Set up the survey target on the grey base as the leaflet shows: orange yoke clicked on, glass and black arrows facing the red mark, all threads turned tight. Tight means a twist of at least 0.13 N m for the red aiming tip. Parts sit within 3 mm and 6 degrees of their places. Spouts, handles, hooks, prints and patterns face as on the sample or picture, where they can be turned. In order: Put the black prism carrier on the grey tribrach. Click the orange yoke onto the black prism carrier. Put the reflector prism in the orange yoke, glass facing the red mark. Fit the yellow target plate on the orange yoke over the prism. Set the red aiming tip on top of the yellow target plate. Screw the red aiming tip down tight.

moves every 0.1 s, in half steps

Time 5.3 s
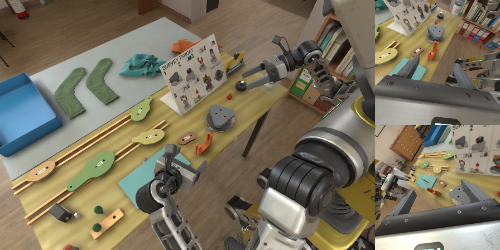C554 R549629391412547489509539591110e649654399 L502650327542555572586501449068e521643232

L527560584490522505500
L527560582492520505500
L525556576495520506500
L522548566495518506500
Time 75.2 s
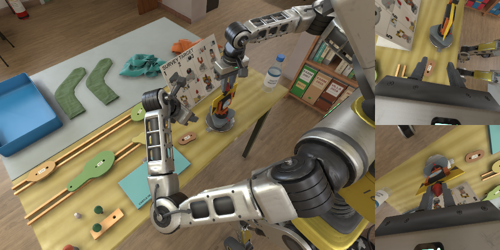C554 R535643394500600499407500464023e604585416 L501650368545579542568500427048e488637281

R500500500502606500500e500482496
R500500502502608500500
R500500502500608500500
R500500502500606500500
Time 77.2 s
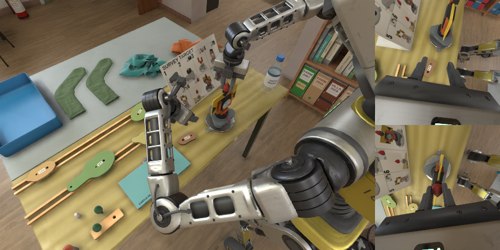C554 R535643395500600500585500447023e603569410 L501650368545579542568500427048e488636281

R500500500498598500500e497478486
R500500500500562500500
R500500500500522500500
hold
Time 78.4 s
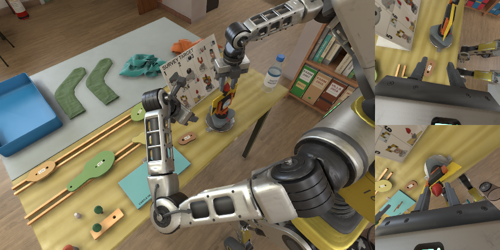C554 R535643395500600500594500534036e604573412 L501650368545579542568500427048e488637281

R500500500500392500500
R500500500500390498500
R500500500500390500500
R500502500500392500500e502510504
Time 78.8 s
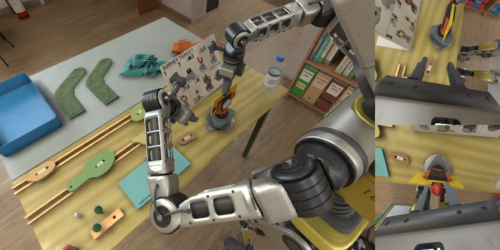C554 R535643395500600500538500593036e604577414 L501650368545579542568500427048e488637281

R500500500500392500500
R500500500500390500500
R500500500500390500500
R500500500500392500500
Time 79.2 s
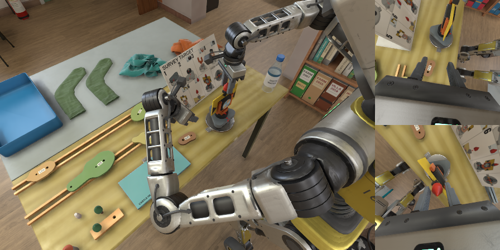C554 R535643395500600500466500594036e604580415 L501650368545579541568500427048e488637281

R500500500500392498500
R500500500500390498500
R500500500500390500500
R500500500500392500500e500506502
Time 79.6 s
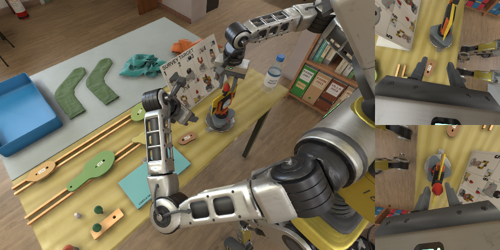C554 R535643395500600500404500529036e604583416 L501650368545579542568500427048e488637281

R500500500500392500500
R500500500500390500500
R500500500500390498500
R500500500500392498500
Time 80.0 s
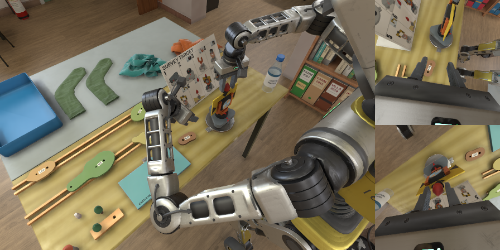C554 R535643395500600500414500448036e604585416 L501650368545579542568500427048e488637281

R500500500500392500500
R500500500500390500500
R500500500500396500482
R500500500500430500500e500498500
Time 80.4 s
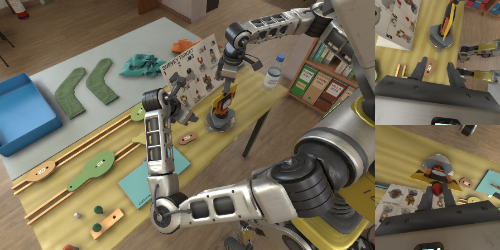C554 R535643395500600500475500403024e604587417 L501650368545579542568500427048e488637281

hold
R500500500500530500500
R500500500500578500492
R500500500500600500500
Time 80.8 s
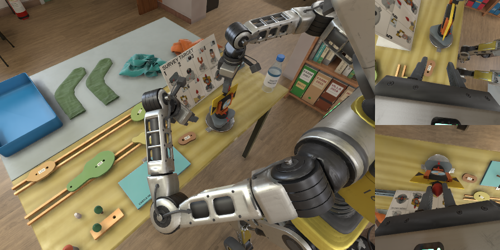C554 R535643395500600500445500416024e604586416 L501650368545579542568500427048e488636281

R500500500500602500500
R500500500500602500500
R500500500500602500500
R500500500500602500500e502486498
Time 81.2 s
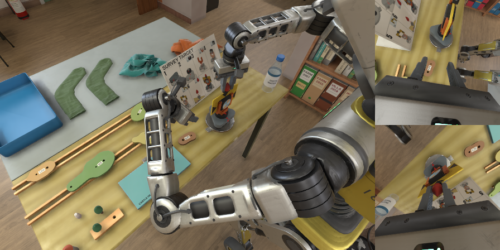C554 R535643394501600500402501479024e604585416 L501650368545579542568500427048e488636281

R500500500500602502500
R500500500500604502500
R500500500500604500500
R500500500500602500500
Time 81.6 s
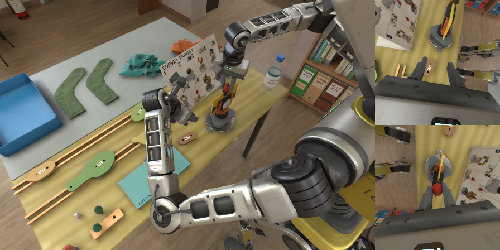C554 R535643394500600500416501554024e604583416 L501650368545579542568500427048e488636281

R500500500500602500500e500484496
R500500500500602500500
R500500500502602500500
R500500500502602500500
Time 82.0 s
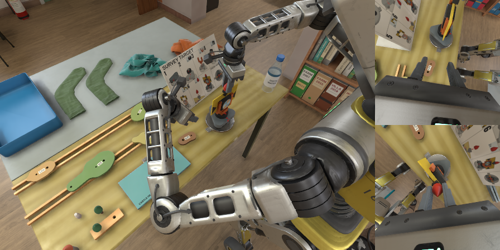C554 R535643394500600500469501595024e604580415 L501650368545579542568500427048e488636281

R500500500500602500500
R502500502500604500500
R502500502502604500500
R500500500502608500500e499480492
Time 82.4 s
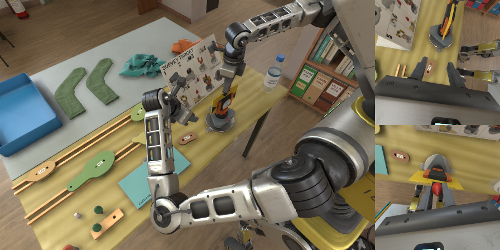C554 R535643394500600500551500586024e604577414 L501650368545579542568500427048e488636281

R498500500500608500500
R500500502500610500500
R500502502500610500500
R500502500502610500500
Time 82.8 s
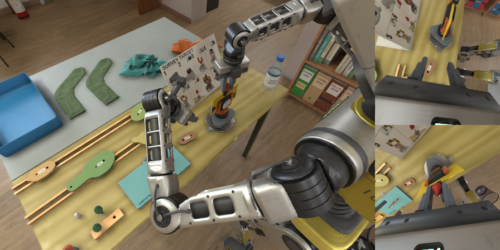C554 R535643394500600500597500525024e604574413 L501650368545579542568500427048e488637281

R500500502502610500500e497476488
R502500500500610500500
R502500500500610500500
R500500500500608500500
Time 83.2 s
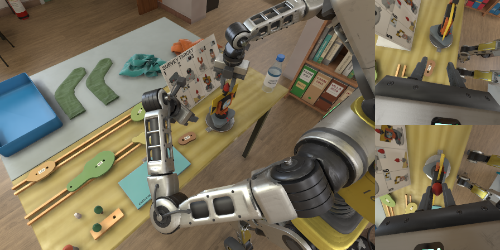C554 R535643394500600500591500458024e604569410 L501650368545579542568500427048e488637281

R502500502500602500500
R502500502500568500500
hold
hold
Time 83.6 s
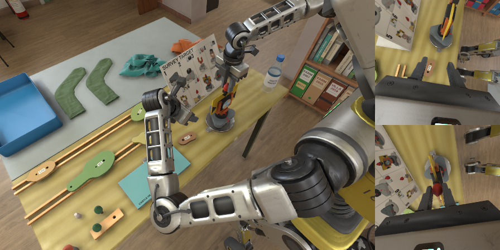C554 R535643395500600500562500422024e603567409 L501650368545579542568500427048e488637281

hold
R500500500500460500512
R500500500500416500500
R500502500500398498500
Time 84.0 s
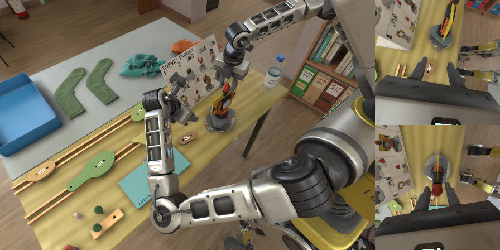C554 R535643395500600500589500454036e604569410 L501650368545579542568500427048e488637281

R500500500500396500500
R500500500500396500500e503514508
R500500500500396500500
R498500498500396500500
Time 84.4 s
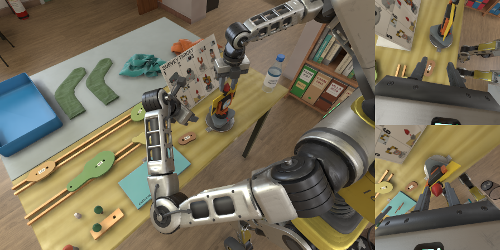C554 R535643395500600500595500531036e604573412 L501650368545579542568500427048e488637281

R500500500500396500500
R500500500500394498500
R500500500500394500500
R500500500500394500500
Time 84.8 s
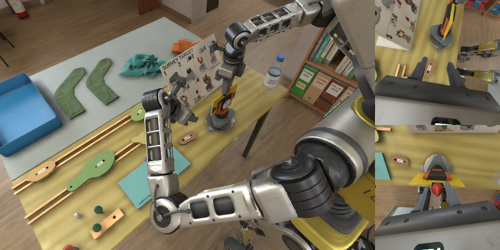C554 R535643395500600500544500590036e604577414 L501650368545579542568500427048e488637281

R500500500500394500500
R500500500500396500500e498508502
R500500500500396500500
R500500500500394500500
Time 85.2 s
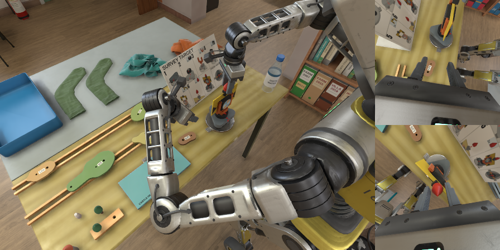C554 R535643395500600500466500594036e604579415 L501650368545579542568500427048e488637281

R500502500500394498500
R500500500500394498500
R498498500500394500500
R500500500500396500500
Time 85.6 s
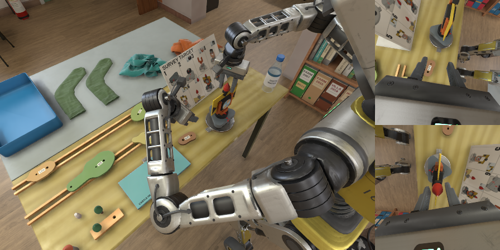C554 R535643395500600500408500540036e604583416 L501650368545579542568500427048e488637281

R500500500500396500500
R500500500500394498500
R500502500500394498500e500502500
R500502500500394500500
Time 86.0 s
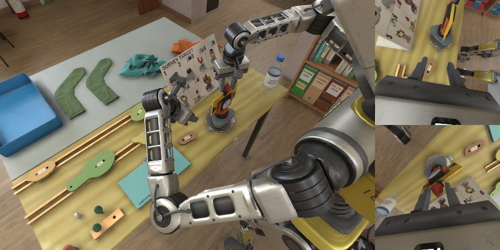C554 R535643395500600500408500462036e604585416 L501650368545579542568500427048e488637281

R500500500500400500482
R500500500500432500500
R500500500500466500500
hold
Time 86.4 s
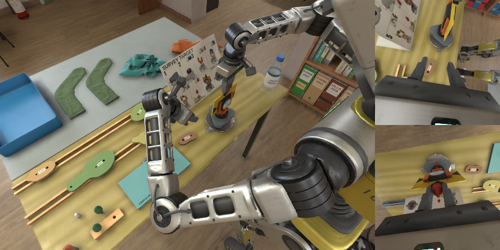C554 R535643395500600500432500426024e604586416 L501650368545579542568500427048e488637281

R500500500500496500500
R500500500500498500492
hold
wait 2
R500500500500546500500
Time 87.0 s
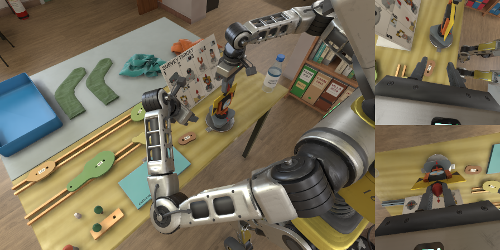C554 R535643395500600500430500429024e604586416 L501650368545579542568500427048e488637281

R500500500500590500500
R500500500500606500500
R500500500500492500500
hold
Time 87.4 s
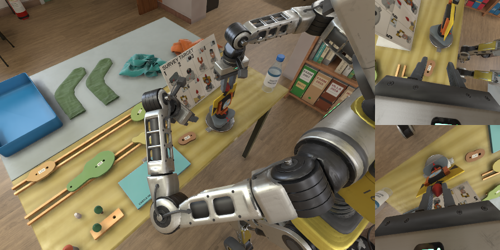C554 R535643394500600500414500449023e604586416 L501650368545579542568500427048e488637281

R500500500500480500504
hold
hold
R500500500500532500500
R500500500500564500500
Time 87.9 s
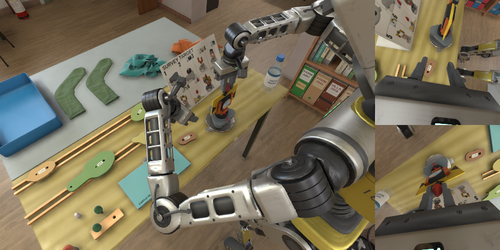C554 R535643394500600500407500463023e604586416 L501650368545579542568500427048e488637281

R500500500500576500500
R500500500500574500500
R500500502500550500500
R500500502502522500500
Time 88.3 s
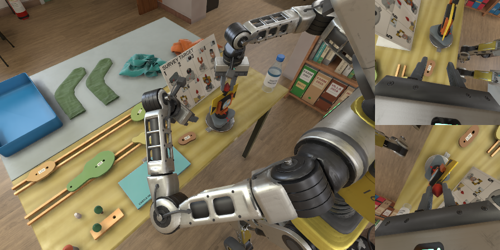C554 R535643394500600500400500501024e604585416 L501650368545579542568500427048e488637281

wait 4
R500500502
hold
hold
R500500502500506500512
hold
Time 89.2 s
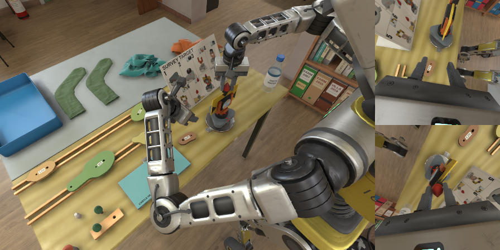C554 R535643395500600500400500503036e604585416 L501650368545579542568500427048e488637281

hold
hold
hold
R500500500
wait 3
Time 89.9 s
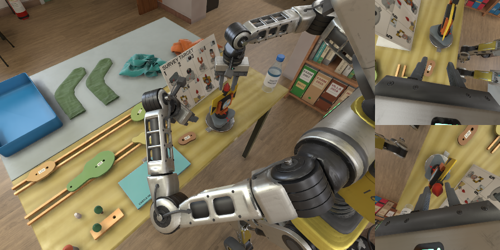C554 R535643395500600500400500504036e604585416 L501650368545579542568500427048e488637281

R500488500500500500504
R502474500500500500513
R506456498e508472497
R515444491
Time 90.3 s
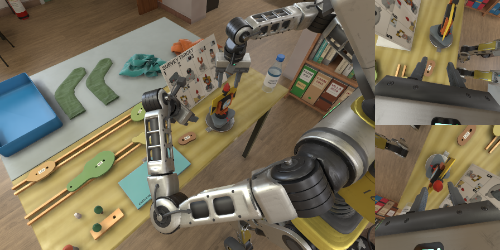C554 R536638395500600500400500504049e605582416 L501650368545579542568500427048e488637281

R542446474
R569458460
R580466453
R582470453
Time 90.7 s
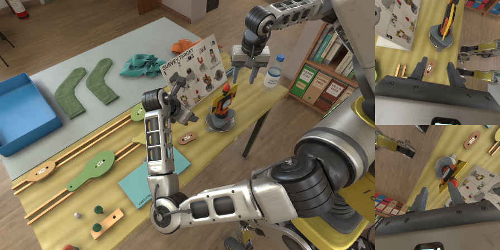C554 R549627387500600500400500504049e614576418 L501650368545579542568500427048e488637281

R577474455
R565478460e539478505
R546484472
R529490484
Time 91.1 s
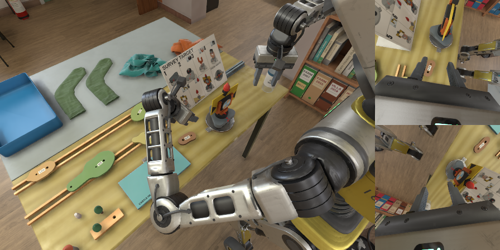C554 R563622379500600501400500504049e622571419 L501650368545579542568500427048e488636281

R513496493
hold
hold
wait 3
R498500498
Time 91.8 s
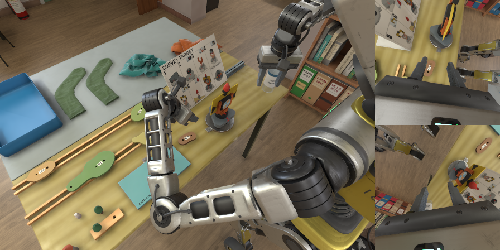C554 R565622378500600500400500504049e623571419 L501650368545579542568500427048e488636281

hold
hold
hold
hold
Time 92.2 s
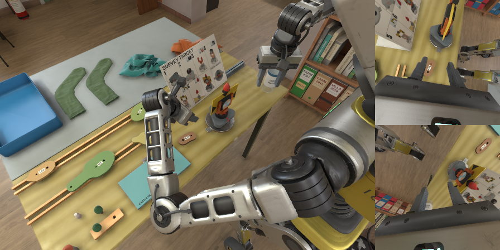C554 R564622378500600500400500504049e623571419 L501650368545579542568500427048e488636281

hold
hold
hold
hold
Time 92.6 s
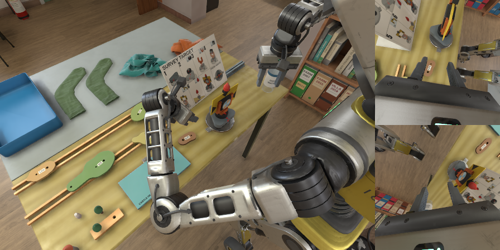C554 R564622378500600500400500504049e623571419 L501650368545579542568500427048e488636281

done
